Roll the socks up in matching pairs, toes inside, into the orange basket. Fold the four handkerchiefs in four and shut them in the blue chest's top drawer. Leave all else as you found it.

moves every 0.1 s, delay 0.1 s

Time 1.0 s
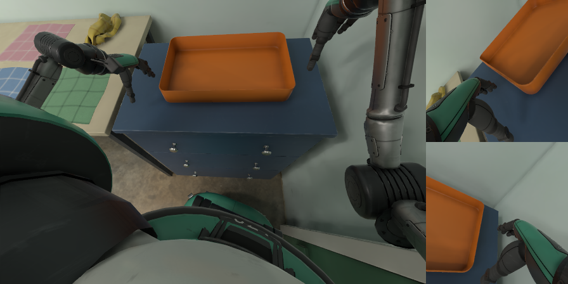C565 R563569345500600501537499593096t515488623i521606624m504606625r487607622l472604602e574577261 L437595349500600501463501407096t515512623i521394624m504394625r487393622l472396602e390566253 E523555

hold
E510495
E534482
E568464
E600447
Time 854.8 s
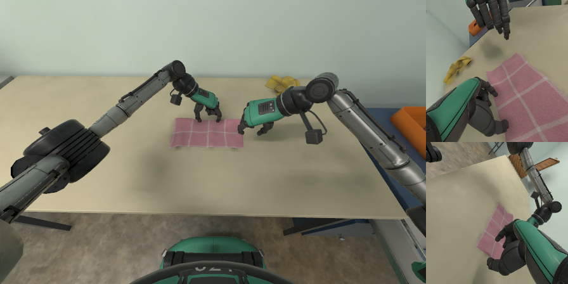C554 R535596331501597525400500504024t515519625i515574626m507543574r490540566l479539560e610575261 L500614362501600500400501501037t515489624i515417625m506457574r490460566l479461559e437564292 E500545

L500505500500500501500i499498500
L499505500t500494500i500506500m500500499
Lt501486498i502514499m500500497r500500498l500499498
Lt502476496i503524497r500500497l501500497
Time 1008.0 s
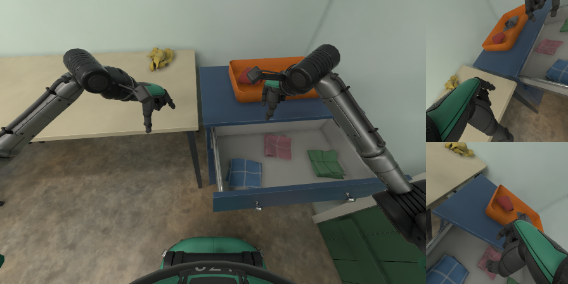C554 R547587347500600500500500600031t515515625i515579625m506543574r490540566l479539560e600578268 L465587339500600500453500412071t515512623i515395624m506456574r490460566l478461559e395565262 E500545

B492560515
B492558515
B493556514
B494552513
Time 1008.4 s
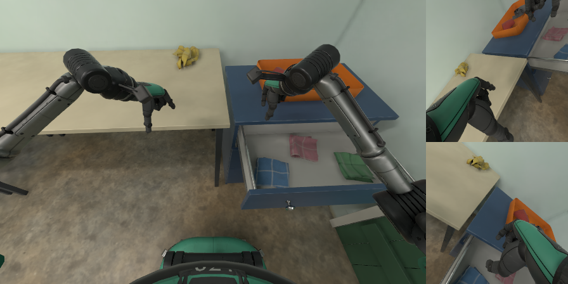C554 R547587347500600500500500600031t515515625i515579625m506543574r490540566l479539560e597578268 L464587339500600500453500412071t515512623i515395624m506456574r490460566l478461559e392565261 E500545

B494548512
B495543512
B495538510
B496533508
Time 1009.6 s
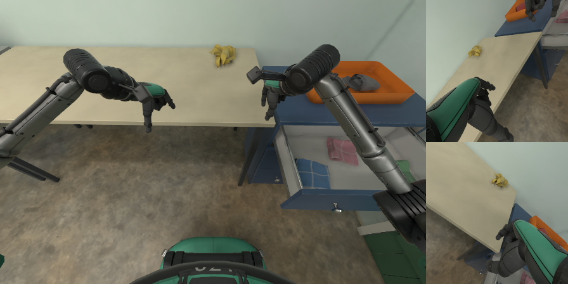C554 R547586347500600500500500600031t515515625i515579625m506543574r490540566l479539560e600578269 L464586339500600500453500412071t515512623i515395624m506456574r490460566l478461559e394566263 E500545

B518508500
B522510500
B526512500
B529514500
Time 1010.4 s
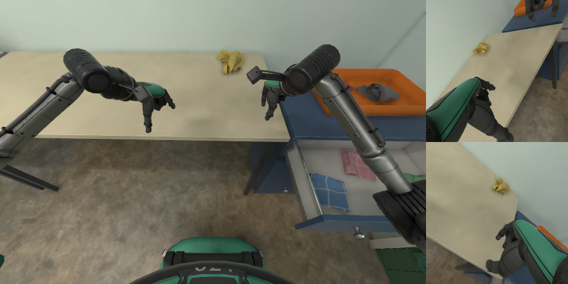C554 R547586347500600500500500600031t515515625i515579625m506543574r490540566l479539560e600578268 L464587339500600500453500412071t515512623i515395624m506456574r490460566l478461559e395565262 E500545

B542520500
B543520500
B543521500
B543521500
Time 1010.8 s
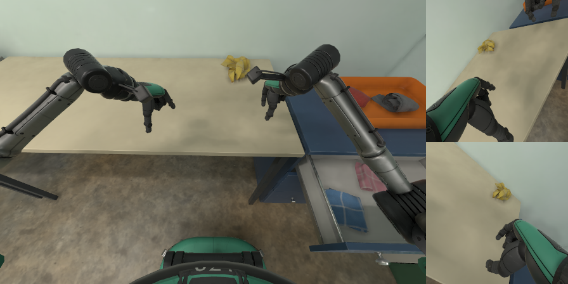C554 R547586347500600500500500600031t515515625i515579625m506543574r490540566l479539560e600578268 L464587339500600500453500412071t515512623i515395624m506456574r490460566l478461559e395565262 E500545

B543521500
B542520500
B540520500
B539519500
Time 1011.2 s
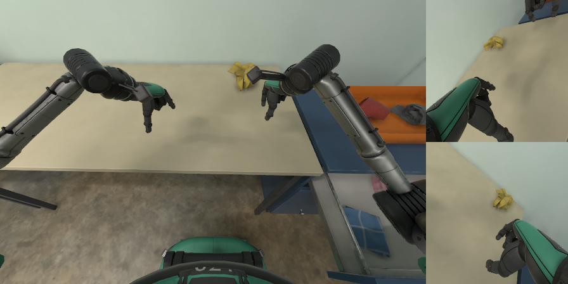C554 R547587347500600500500500600031t515515625i515579625m506543574r490540566l479539560e600578268 L464587339500600500453500412071t515512623i515395624m506456574r490460566l478461559e395565262 E500545

B537517500
B534516500
B530515500
B527513500
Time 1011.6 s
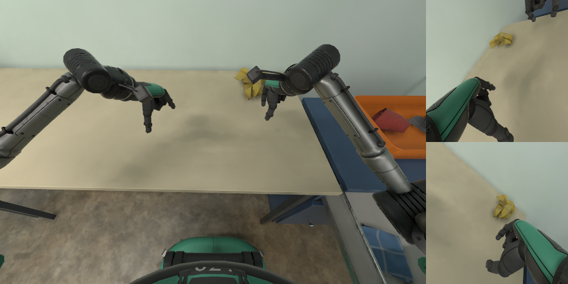C554 R547587347500600500500500600031t515515625i515579625m506543574r490540566l479539560e600578268 L464587339500600499453500412071t515512623i515395624m506456574r490460566l478461559e395565262 E500545

B524511500
B520510500
B515508500
B511505500
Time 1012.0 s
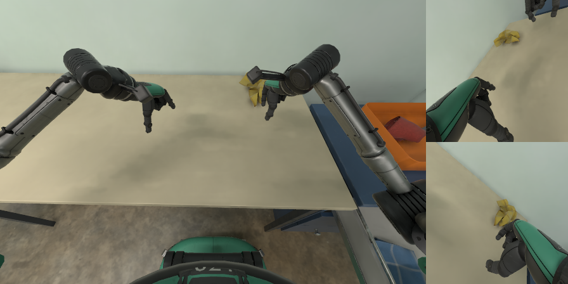C554 R547587347500600500500500600031t515515625i515579625m506543574r490540566l479539560e600578268 L464587339500600499453500412071t515512623i515395624m506456574r490460566l478461559e395565262 E500545

B507503500
hold
hold
hold
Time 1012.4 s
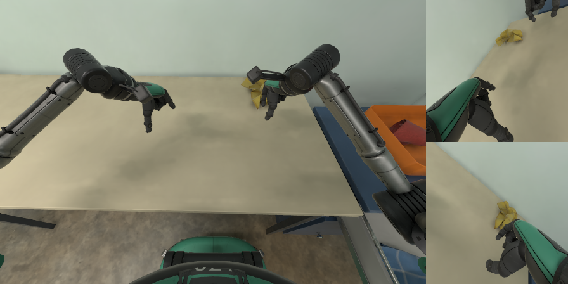C554 R547587347500600500500500600031t515515625i515579625m506543574r490540566l479539560e600578268 L464587339500600499453500412071t515512623i515395624m506456574r490460566l478461559e395565262 E500545

hold
hold
hold
hold
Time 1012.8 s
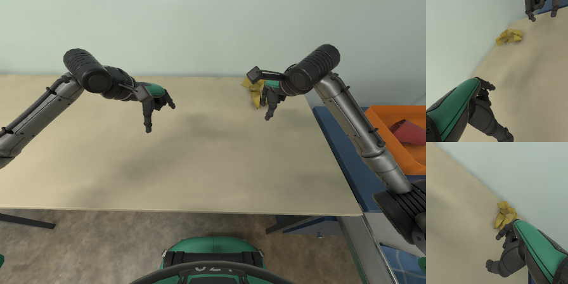C554 R547587347500600500500500600031t515515625i515579625m506543574r490540566l479539560e600578268 L464587339500600500453500412071t515512623i515395624m506456574r490460566l478461559e395565262 E500545

hold
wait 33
R502504511497500500500 L494500497t500491501i499504501
R504508522494500500500 L488501494500499500500t500485501i499510501
R505509527493500500500 L484501493500498500500t500485501i500512501
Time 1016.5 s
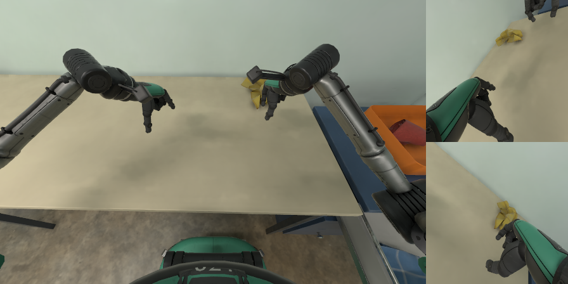C554 R547587349500600498500502600031t515515625i515579625m506543574r490540566l479539560e599577269 L464587339500600500453500412068t515510623i515397625m506456574r490460566l478461559e394565261 E500545

R505510526493500500500 L484501493t500487500i500510499
R506510526493501500500 L484500493500499500500t500487500i500510499
R506510527493501500500 L485501493500498500500t500494500i500511500
R506509527493500500500 L485501493t500495500i500506500
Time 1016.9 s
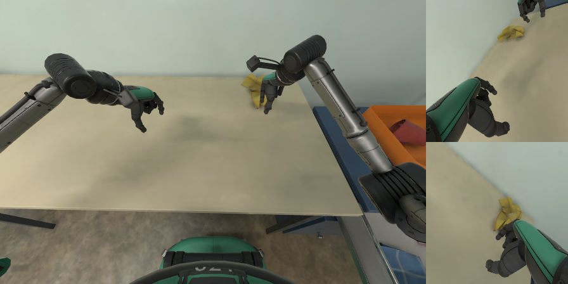C554 R549592359500599487500513599031t515515625i515579625m506543574r490540566l479539560e594574277 L457587336500600500454500411041t515491624i515412625m506456574r490460566l478461559e389562255 E500545

R506510527493500500500 L485501493500499500500t500499500
R506510527493501500500 L485501493500499500500t501490499i501509499m500500498r500500499l501500499
R505510525494501500500 L485501493500498500500t500497500i500504500m500501500r500500501l501500500
R504511518 L485501494t500497500i500505500r499500500
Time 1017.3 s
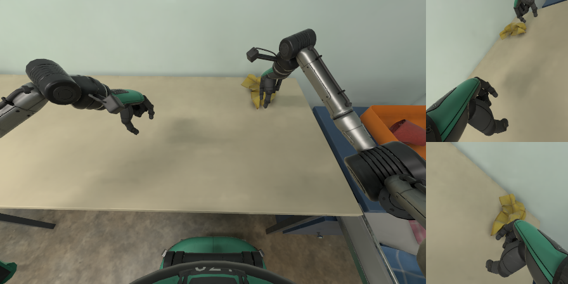C554 R552596371500597475500525597031t515515625i515579625m506543574r490540566l479539560e586569285 L451588333500600500456500410031t515485624i515421625m506456574r490460566l479461559e385557249 E500545

R502513510 L487501494t500502501i500499501m500500501r500500501l500500501
R501515507 L488502494t500501500
R501515506 L488502494
R502515506 L488502494
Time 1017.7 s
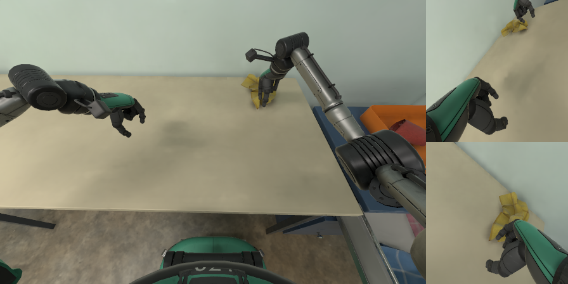C554 R552601376500596472501528596031t515515625i515579625m506543574r490540566l479539560e582566289 L445588331500600500458500409028t515484624i515423626m506457574r490460566l479461560e381551243 E500545

R501514506 L489501494
R501508504500500500500 L493500496
hold
R500500500
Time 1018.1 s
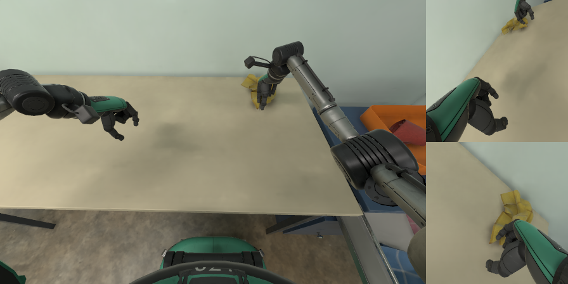C554 R553607379500596472501528596031t515515625i515579625m506543574r490540566l479539560e580567289 L441589328500600500457500410029t515484624i515423626m506456574r490460566l479461560e379544239 E500545

R500500500
L500500500
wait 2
R500503500
R500506499
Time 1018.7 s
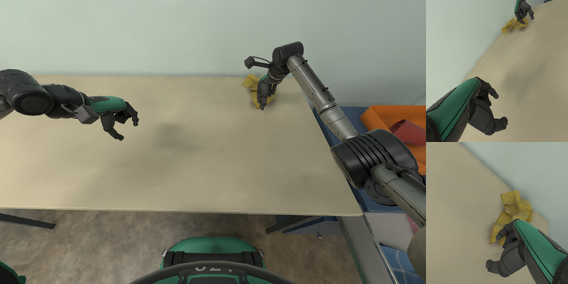C554 R553607379500596472501528596031t515515625i515579625m506543574r490540566l479539560e580567289 L441589328500600500457500410029t515484624i515423626m506456574r490460566l479461560e379544239 E500545

R500508499
R500508499
R500508499
R500508499
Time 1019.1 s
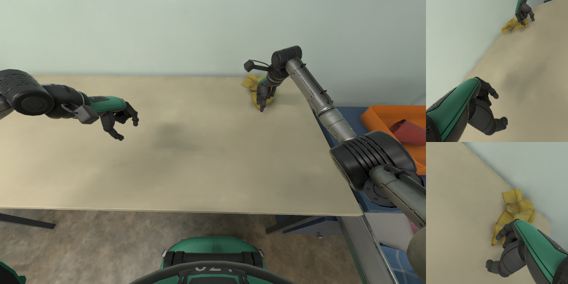C554 R553610379500596473501527596031t515515625i515579625m506543574r490540566l479539560e580568289 L441589328500600500457500410029t515484624i515423626m506456574r490460566l479461560e379544239 E500545

hold
R500502500
hold
Ri500501501
Ri499502501
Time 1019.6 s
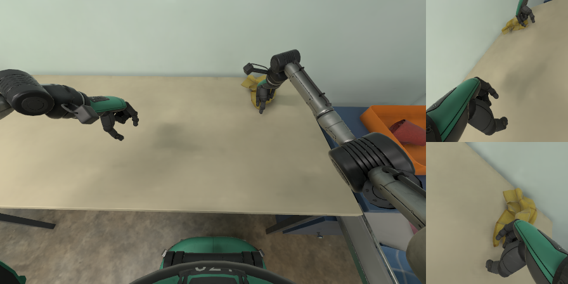C554 R553612379500596473501527596031t515515625i515578625m506543574r490540566l479539560e580568288 L441589328500600500457500410029t515484624i515423626m506456574r490460566l479461560e379544239 E500545

hold
hold
Ri500503500
hold
Ri500504500
R501501499
Ri500504500
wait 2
R500501499i500504500
R499502495
R499502490
R498502487
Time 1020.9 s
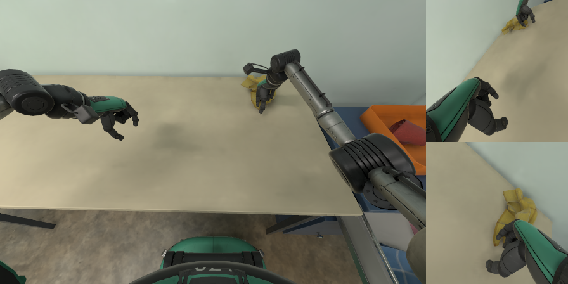C554 R553611378500596473501527596033t515514625i515581625m506543574r490540566l479539560e580569288 L441589328500600500457500410029t515484624i515423626m506456574r490460566l479461560e379544239 E500545

R498502485i501499500
R496502481i501498500
R494502476i501497500
R493502473i500497500
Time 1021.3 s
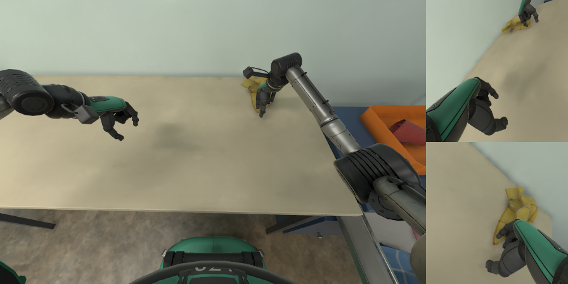C554 R552611372500596474501526596033t515514625i515583625m506543574r490540566l479539560e584573284 L441589328500600500457500410029t515484624i515423626m506456574r490460566l479461560e379544239 E500545

R494502472
R493502473i500498500
R493502473
R493502473
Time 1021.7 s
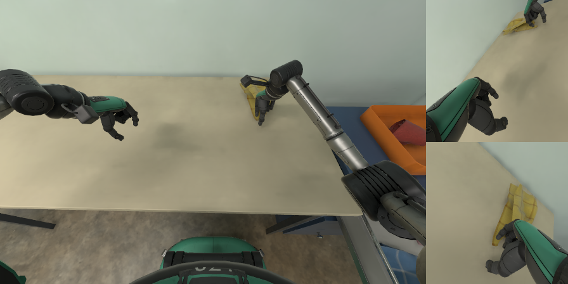C554 R549611361500597474501526597032t515514625i515580625m506543574r490540566l479539560e588578277 L441589328500600500457500410029t515484624i515423626m506456574r490460566l479461560e379544239 E500545

R493502473i500499500
R493502473
R494502475
R496502484
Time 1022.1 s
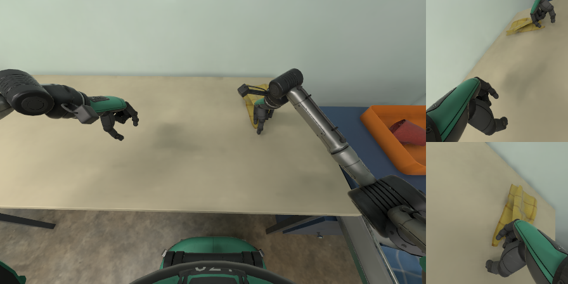C554 R546612350500597474501526597031t515514625i515579625m506543574r490540566l479539560e592582271 L441589328500600500457500410029t515484624i515423626m506456574r490460566l479461560e379544239 E500545

Ri500500501
hold
hold
R500502498
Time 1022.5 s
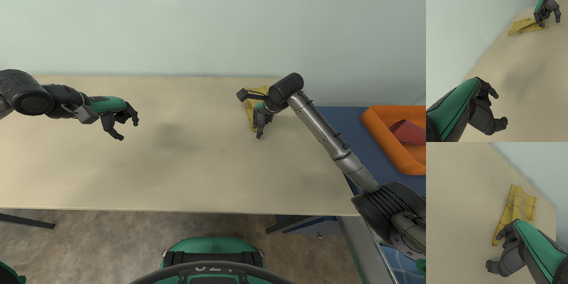C554 R545611347500596474501526596031t515514625i515578626m506543574r490540566l479539560e593583269 L441589328500600500457500410029t515484624i515423626m506456574r490460566l479461560e379544239 E500545

R496502492498500499500
R490502483i501501500
R485502476498499500500
R485502475
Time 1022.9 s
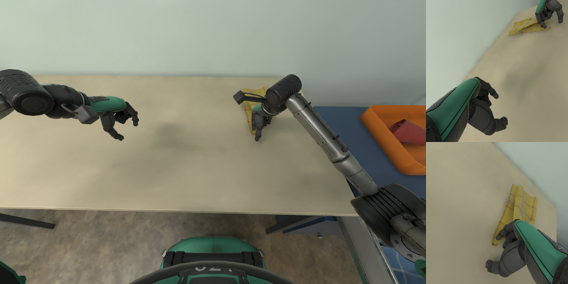C554 R543611344500596473501527596032t515514625i515579626m506543574r490540566l479539560e593583268 L441589328500600500457500410029t515484624i515423626m506456574r490460566l479461560e379544239 E500545

R485502475
R485502475498500500500
R482502478
R478502482
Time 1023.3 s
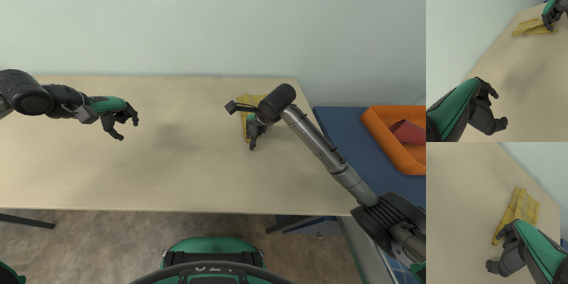C554 R537611334500596473501527596032t515514625i515579626m506543574r490540566l479539560e593586264 L441589328500600500457500410029t515484624i515423626m506456574r490460566l479461560e379544239 E500545

R475502484
R475502485
R475502485i500501500
R475502485
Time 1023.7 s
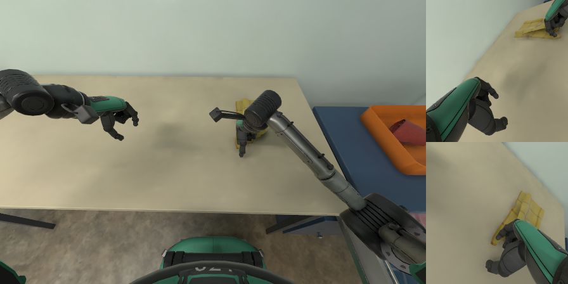C554 R527611326500596472501528596031t515514625i515579626m506543574r490540566l479539560e588588264 L441589328500600500457500410029t515484624i515423626m506456574r490460566l479461560e379544239 E500545

R474502487
R473502490i500501500
R471502493
R471502493
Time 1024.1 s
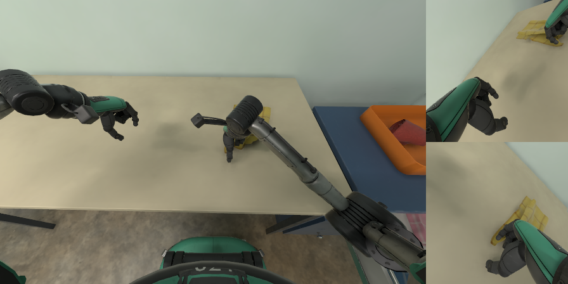C554 R516611322500596472501528596031t515514625i515579625m506543574r490540566l479539560e582590266 L441589328500600500457500410029t515484624i515423626m506456574r490460566l479461560e379544239 E500545

R471501493i501502500
R471501493
R471502495
R472502498
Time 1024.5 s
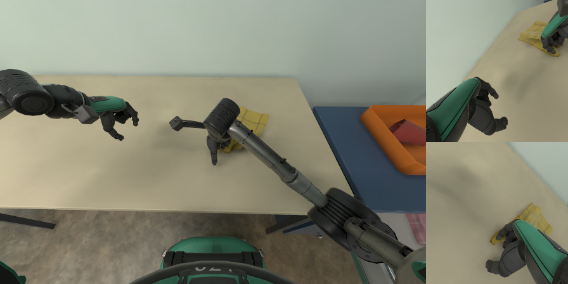C554 R504611319500596472501528596031t515514625i515579625m506543574r490540566l479539560e573591268 L441589328500600500457500410029t515484624i515423626m506456574r490460566l479461560e379544239 E500545

R473501499
R473502499
R472502499i501503500
R472502500
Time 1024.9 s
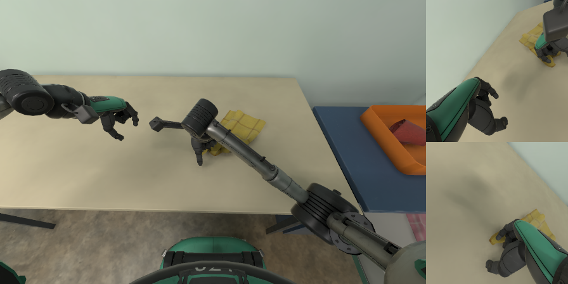C554 R493611319500596471501529596031t515514625i515578625m506543574r490540566l479539560e564591271 L441589328500600500457500410029t515484624i515423626m506456574r490460566l479461560e379544239 E500545

R473502500i501503501
R473501499
R480502499i500503501
hold
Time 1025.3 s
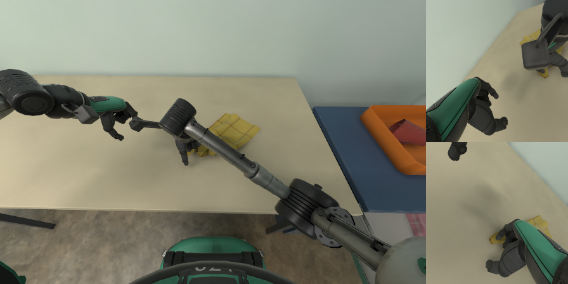C554 R482611319500596471501529596031t515514625i515579625m506543574r490540566l479539560e554589273 L441589328500600500457500410029t515484624i515423626m506456574r490460566l479461560e379544239 E500545

Ri500504500
hold
hold
R501491500e503494508
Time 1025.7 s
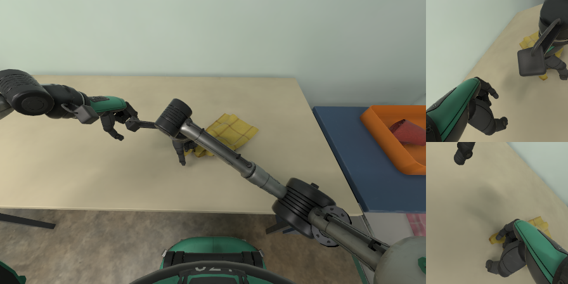C554 R481611319500596472501528596031t515514625i515579625m506543574r490540566l479539560e553588273 L441589328500600500457500410029t515484624i515423626m506456574r490460566l479461560e378544239 E500545

R503480500e507488515
R505473501i500500501e508485518
R507474502501499500500i500498500e510484518
R519478508502496500500i500497500e526481520
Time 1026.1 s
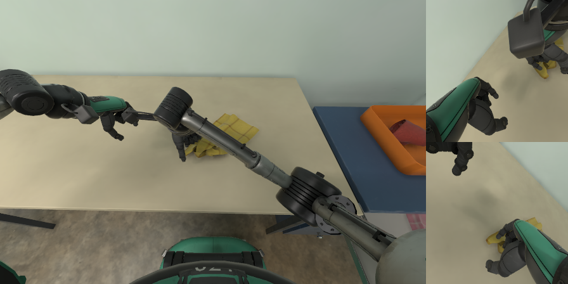C554 R482605319500596471501529596033t515514625i515582626m506543574r490540566l479539560e555585278 L441589328500600500457500410029t515484624i515423626m506456574r490460566l479461560e379544239 E500545

R532484516503493500500e544476521
R539487521504491501500e552474517
R540488521504491501500e547480508
R539488520504491501500e540487499
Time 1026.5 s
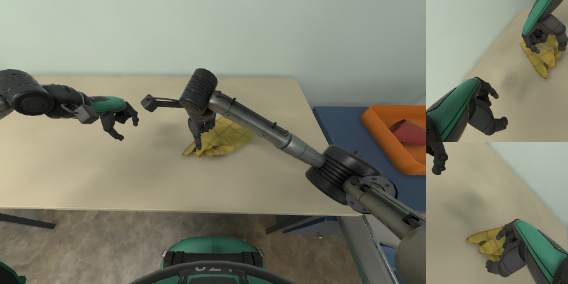C554 R495597326502597477490523597032t515514625i515579626m506543574r490540566l479539560e570575286 L441589328500600500457500410029t515484624i515423626m506456574r490460566l479461560e379544239 E500545

R538488520504492501500e536491494
R539487520505492501500
R538489520505491501500
R533494519504490501500
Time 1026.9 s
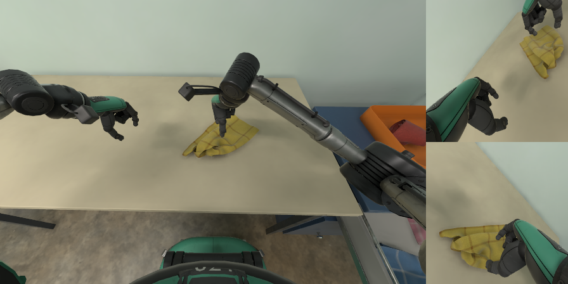C554 R512592335504599484478516596032t515514625i515579626m506543574r490540566l479539560e586571284 L441589328500600500457500410029t515484624i515423626m506456574r490460566l479461560e379544239 E500545

R527499517504489502500e522500487
R525501516505488502500e520502486
R525501517505488502500
R525501517504489503500
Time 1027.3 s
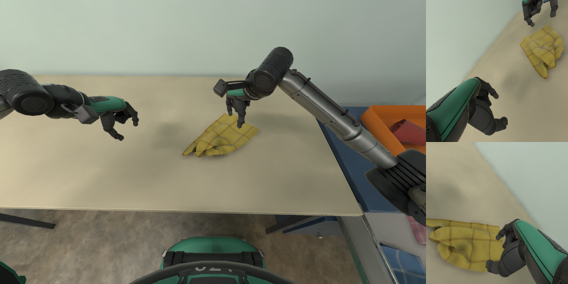C554 R523591342504600491461509592032t515514625i515579626m506543574r490540566l479539560e597569279 L441589328500600500457500410029t515484624i515423626m506456574r490460566l479461560e379544239 E500545

R524501517504489503500
R524502516505488502500
R523501515504489502500
R515501510503493501500
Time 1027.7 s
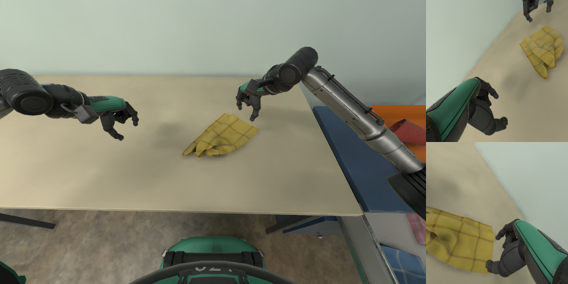C554 R533592350501600498446502584032t515514625i515579626m506543574r490540566l479539560e604568275 L441589328500600500457500410029t515484624i515423626m506456574r490460566l479461560e379544239 E500545

R505500504501498501500
R500500500
hold
hold
R502500499 L502500501 B500500502
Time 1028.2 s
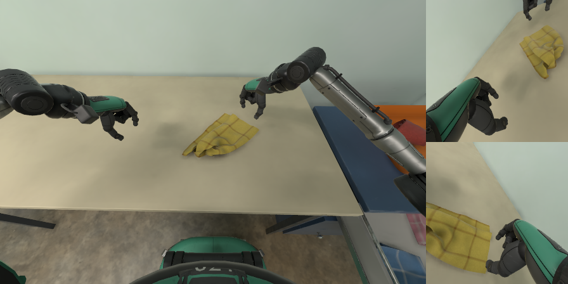C554 R536592352500600499443501582032t515514625i515579626m506543574r490540566l479539560e605567273 L441589328500600500457500410029t515484624i515423626m506456574r490460566l479461560e379544239 E500545

R505500499500501500500 L504500502500501500500 B500500504
R508500498500502500500 L506500503500502500500 B500500507
R510500497500502500500 L509499504500502500500 B500500510
R512500496500502500500 L512499505500503500500 B500500513
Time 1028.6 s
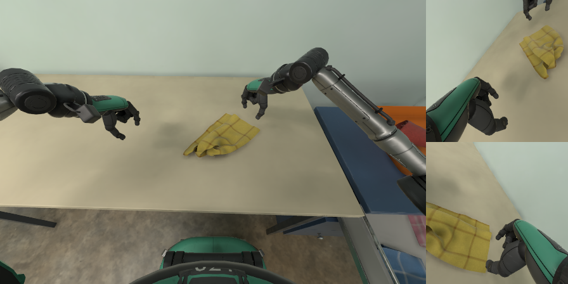C554 R537592351500600499444501583032t515514625i515579626m506543574r490540566l479539560e607567272 L442589329500600500456500410029t515484624i515423626m506456574r490460566l479461560e379547240 E500545

R515499496500503500500 L513500507500504500500 B500500516
R518499495500504500500 L515500507500504500500 B500500518
R519500494500504500500 L517500508500504500500 B500500520
R520499494500504500500 L518499508500504500500 B500500521
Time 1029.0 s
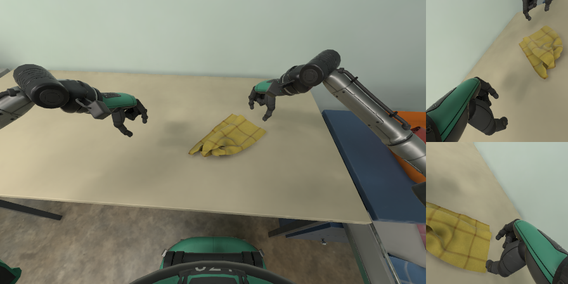C554 R544592350500600499448501585032t515514625i515579626m506543574r490540566l479539560e611566268 L447589332500600500452500412029t515484624i515423626m506456574r490460566l479461560e383555246 E500545

R521500493500505500500 L519499508500504500500 B500500522
R522499492500505500500 L520500508500505500500 B500500523
R522500492500505499500 L521500508500505500500 B500500524
R522499492500505500500 L520500508500505500500 B500500524
